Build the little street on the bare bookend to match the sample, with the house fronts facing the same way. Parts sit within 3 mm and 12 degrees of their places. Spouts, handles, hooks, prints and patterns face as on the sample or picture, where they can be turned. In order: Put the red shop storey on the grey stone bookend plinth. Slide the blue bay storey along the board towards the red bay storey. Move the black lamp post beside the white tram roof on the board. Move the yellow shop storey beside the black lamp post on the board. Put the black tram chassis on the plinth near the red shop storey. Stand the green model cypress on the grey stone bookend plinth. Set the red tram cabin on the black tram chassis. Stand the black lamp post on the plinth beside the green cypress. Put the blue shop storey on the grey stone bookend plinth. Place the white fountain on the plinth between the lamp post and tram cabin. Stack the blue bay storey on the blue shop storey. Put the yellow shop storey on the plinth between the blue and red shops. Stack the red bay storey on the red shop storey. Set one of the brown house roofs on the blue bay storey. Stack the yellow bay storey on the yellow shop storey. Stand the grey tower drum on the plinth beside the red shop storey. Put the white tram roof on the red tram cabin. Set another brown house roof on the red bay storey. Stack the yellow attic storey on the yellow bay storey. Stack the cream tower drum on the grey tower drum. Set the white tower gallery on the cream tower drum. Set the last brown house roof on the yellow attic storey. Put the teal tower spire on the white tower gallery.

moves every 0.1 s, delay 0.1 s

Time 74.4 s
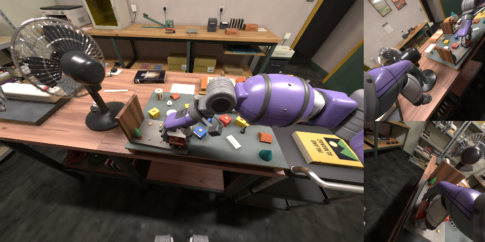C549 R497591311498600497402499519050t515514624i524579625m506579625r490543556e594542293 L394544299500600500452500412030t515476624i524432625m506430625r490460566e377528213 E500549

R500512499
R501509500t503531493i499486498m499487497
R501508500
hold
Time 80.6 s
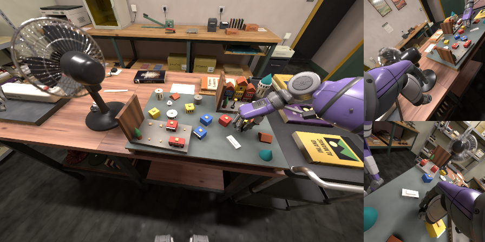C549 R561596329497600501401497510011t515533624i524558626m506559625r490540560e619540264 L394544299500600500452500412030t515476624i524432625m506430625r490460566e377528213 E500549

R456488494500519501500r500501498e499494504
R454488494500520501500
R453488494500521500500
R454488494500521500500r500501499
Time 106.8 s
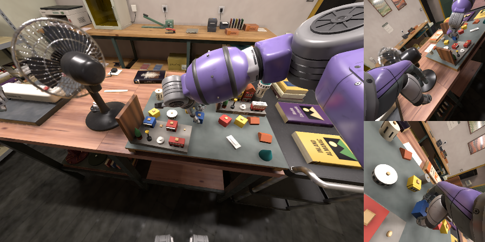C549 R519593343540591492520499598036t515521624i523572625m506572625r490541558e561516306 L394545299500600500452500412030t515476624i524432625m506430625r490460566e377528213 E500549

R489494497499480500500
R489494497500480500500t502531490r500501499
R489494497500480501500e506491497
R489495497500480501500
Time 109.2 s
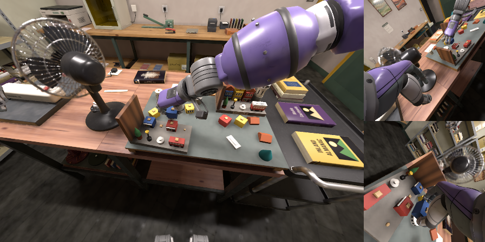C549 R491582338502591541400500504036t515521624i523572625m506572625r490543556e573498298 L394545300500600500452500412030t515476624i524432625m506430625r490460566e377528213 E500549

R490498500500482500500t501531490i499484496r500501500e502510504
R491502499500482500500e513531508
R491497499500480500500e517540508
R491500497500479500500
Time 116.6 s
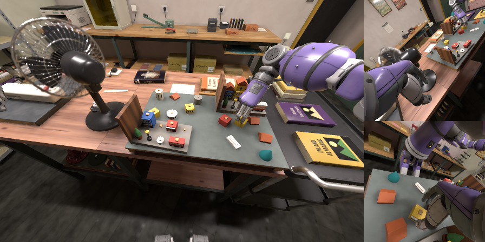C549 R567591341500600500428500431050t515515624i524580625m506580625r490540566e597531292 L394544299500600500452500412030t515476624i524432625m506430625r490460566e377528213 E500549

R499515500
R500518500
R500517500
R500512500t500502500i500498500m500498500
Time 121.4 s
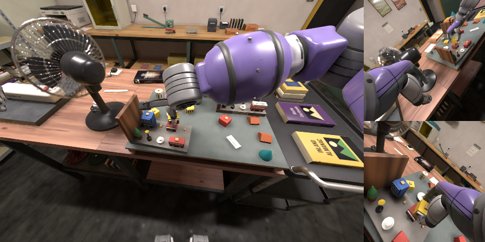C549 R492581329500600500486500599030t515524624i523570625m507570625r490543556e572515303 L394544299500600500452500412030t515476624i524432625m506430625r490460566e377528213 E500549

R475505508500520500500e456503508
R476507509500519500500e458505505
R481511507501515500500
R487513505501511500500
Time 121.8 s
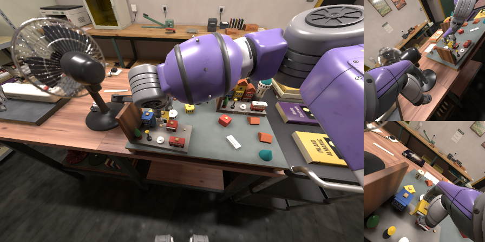C549 R482583333500600500513500599030t515525624i523570625m507570625r490543556e555517307 L394545299500600500452500412030t515476624i524432625m506430625r490460566e377528213 E500549

R493518502
R498517501
R500515500
R500511500
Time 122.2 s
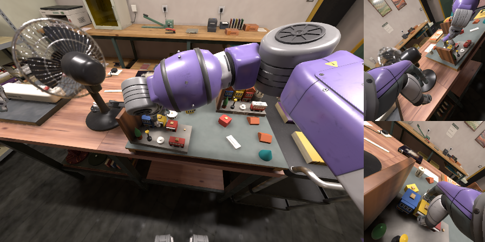C549 R480591334500600500520500598030t515524624i523570625m507570625r490543556e548522308 L394545300500600500452500412030t515476624i524432625m506430625r490460566e377528213 E500549

R500506500
hold
hold
hold
R500501499503500500500
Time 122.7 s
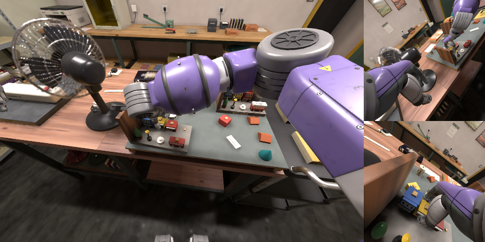C549 R480593334500600500520500598030t515524624i523570625m507570625r490543556e548524308 L394545300500600500452500412030t515476624i524432625m506430625r490460566e377528213 E500549

R500502498505499499500
R499503498
R500503500
R500505500
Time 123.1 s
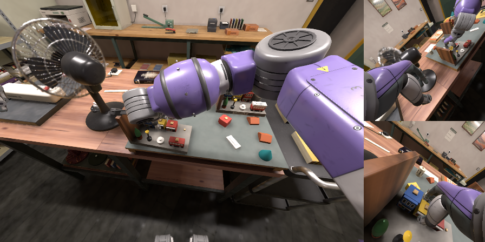C549 R480593334501600505519495598030t515524624i523570625m507570625r490543556e547524308 L394545300500600500452500412030t515476624i524432625m506430625r490460566e377528213 E500549

R500506500
R500510500
R500513500
R501512500
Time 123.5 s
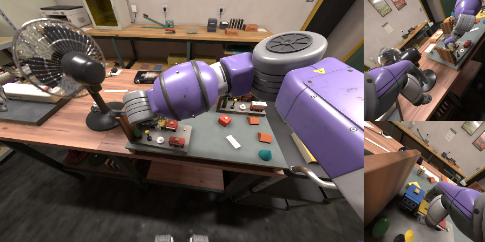C549 R480595334501600505519495598030t515524624i523570625m507569625r490543556e546525308 L394545300500600500452500412030t515476624i524432625m506430625r490460566e377528214 E500549

R501510500
hold
hold
R501505500t501515497i499493499m499493498e498499500
R501502500t501500500i500499500m500499500e499496500
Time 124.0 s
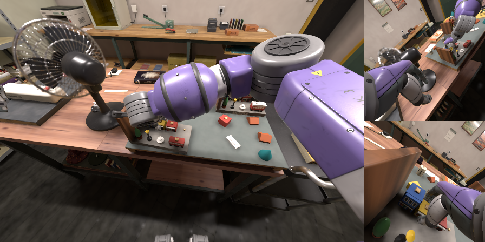C549 R479595334501600505519495598030t515524624i523569625m507569625r490543556e546526308 L394545300500600500452500412030t515476624i524432625m506430625r490460566e377528214 E500549

R501501500t500499500i500501500m500501500
Rt500499500i500501500m500501500
Rt500499500i500502500m500502500
R500500500t500498500i500503500m500502500
R500499500t500493500i500507500m500506500r500499504
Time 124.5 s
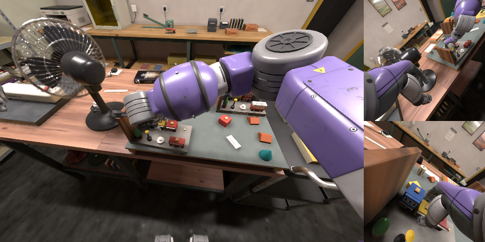C549 R480595334501600505519495598035t515522624i523572625m506572625r490543556e546524308 L394545299500600500452500412030t515476624i524432625m506430625r490460566e377528213 E500549

R500497500t500495500i500505500r500497506
R500495500r500497507
R500491500t500498500i500501500m500502500r500499506
R500486500t500496500i500503500m500504500
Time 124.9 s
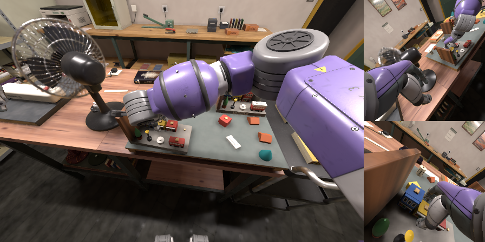C549 R480594334501600505519495598046t515516624i523578625m506577625r490540562e547524308 L394545299500600500452500412030t515476624i524432625m506430625r490460566e377528213 E500549

R501482500m500503500
R506482501500502500500r500500501
R514485502500504500500
R527490503499507500500
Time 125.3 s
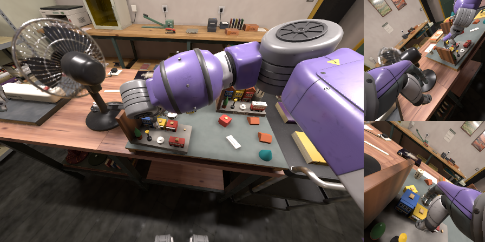C549 R481587334501600505521495598052t515513624i523580625m506581625r490540565e550520307 L394545300500600500452500412030t515476624i524432625m506430625r490460566e377528213 E500549

R539493505499510500500e530492498
R549496506499512500500e537493496
R553498507499513500500e540495494
R554501507499514501500e540499492
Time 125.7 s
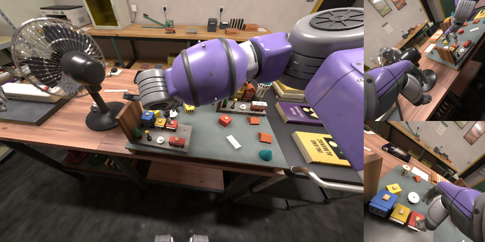C549 R495584335501600504532496595053t515513624i523580625m506581625r490540566e560517306 L394545299500600500452500412030t515476624i524432625m506430625r490460566e377528213 E500549

R555504507499514500500e540501490
R555505507499514500500e539502488
R555506506498514500500e536504487
R556507506498515500500e537504485
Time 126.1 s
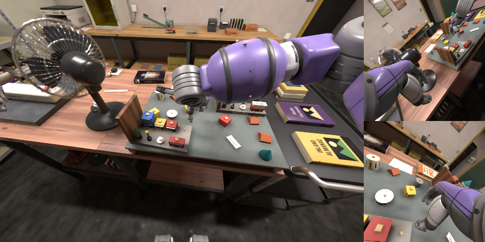C549 R520586339501600502552498585053t515513624i523580625m506581625r490540566e580518301 L394545299500600500452500412030t515476624i524432625m506430625r490460566e377528213 E500549

R554507507499514500500e533504484
R552507507500513500500e531504483
R546508506499512500500e527504484
R534508504499509500500e518505489
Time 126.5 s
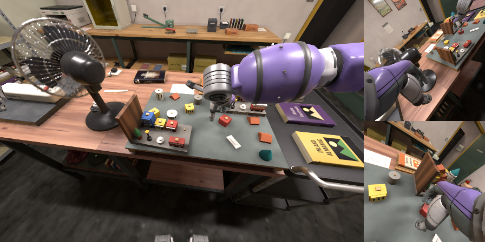C549 R542588341500600501568499573053t515513624i523580625m506581625r490540566e593520294 L394544299500600500452500412030t515476624i524432625m506430625r490460566e377528213 E500549

R520506503500505500500e511503493
R509505501500502500500
hold
hold
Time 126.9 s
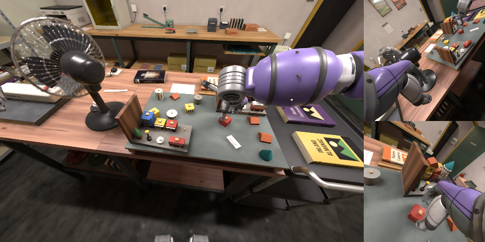C549 R550590342500600500573500569053t515513624i523580625m506581625r490540566e596520292 L394544299500600500452500412030t515476624i524432625m506430625r490460566e377528213 E500549

hold
R500504500
R500508500
R500514500500501500500
R500516500
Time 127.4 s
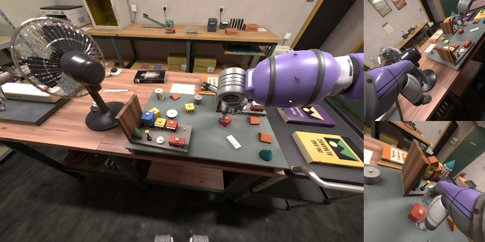C549 R550592342500600500573500569053t515513624i523580625m506581625r490540566e596521292 L394544299500600500452500412030t515476624i524432625m506430625r490460566e377528213 E500549

R500514500
R500510500t500503500i500497500m500497500
R500507500t500506500i500495500m500495500
Rm500495500
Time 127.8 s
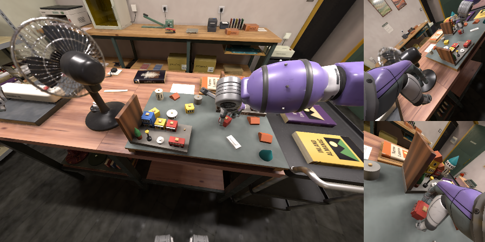C549 R550598342500600500573500568052t515513624i523580625m506580625r490540566e595524293 L394544299500600500452500412030t515476624i524432625m506430625r490460566e377528213 E500549

R500501500t500504500i500495500m500495500
Rt500504500i500495500m500495500
Ri500495500m500495500
R499500500500499500500t500504500i500495500m500495500
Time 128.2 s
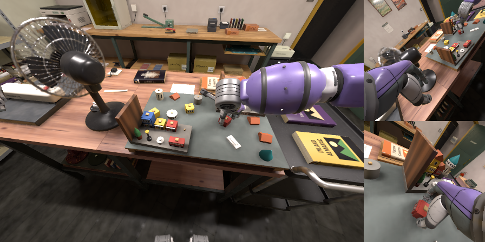C549 R550598342500600500573500568038t515519624i523573625m506573625r490540566e595525293 L394544299500600500452500412030t515476624i524432625m506430625r490460566e377528213 E500549

R496497499500496500500t500505499i500498499m500498499
R493494498501492500500t501518496i500493498m500493497r500501498
R488492498501487500500t503529492i499488497m499488495r500500497
R484493497500483500500t503530491i498486497m499486495r500500497e500492499
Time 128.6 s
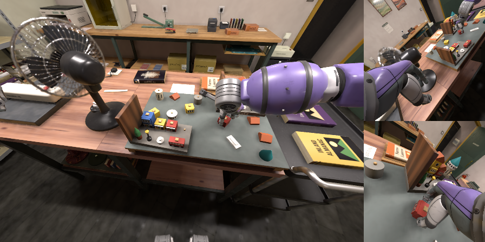C549 R549597342500600500569500572036t515520624i524571625m507571625r490540565e596524293 L394544299500600500452500412030t515476624i524432625m506430625r490460566e377528213 E500549

R482494497500481500500t503530491i498484496m499484495r500500497
R482495497500481500500r500500497
R482496497500481500500r500500497
R482496497500481500500t503531490r500501497
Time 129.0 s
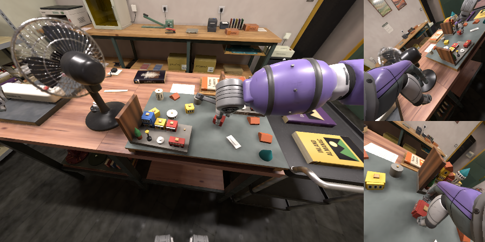C549 R541595340500600501546499589034t515521624i523570625m506570625r490540560e596522292 L394544299500600500452500412030t515476624i524432625m506430625r490460566e377528213 E500549

R483496496500481500500
R482496496500481500500r500501498e500494499
R482496497499481500500
R482496497499481500500r500501498
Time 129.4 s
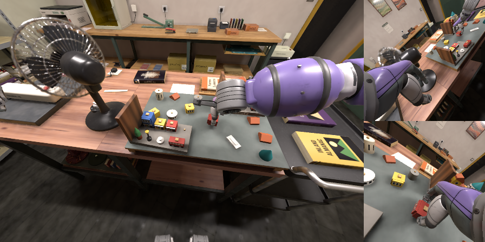C549 R533593339501600501521499598034t515521624i523571625m506570625r490542558e596520292 L394544299500600500452500412030t515476624i524432625m506430625r490460566e377528213 E500549

R483496497500481501500
R482495496500481501500
R482495497500481500500
R482494497500481500500e499493500
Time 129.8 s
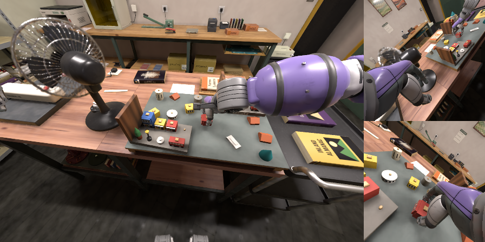C549 R526591338500600500494500600034t515521624i523571625m506570625r490543556e597519292 L394544299500600500452500412030t515476624i524432625m506430625r490460566e377528213 E500549

R482494497500481500500e499492500
R482493497500481501500e498493500
R483493496500481500500
R483492497500481500500
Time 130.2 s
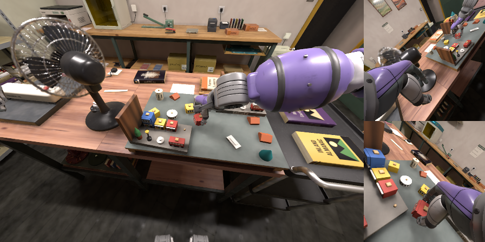C549 R519589336500600500466500594034t515521624i523571625m506570625r490543556e596516292 L394544299500600500452500412030t515476624i524432625m506430625r490460566e377528213 E500549

R483492497500481500500
R482492497500481501500
R482492497500481501500
R482492497500481500500e490489504
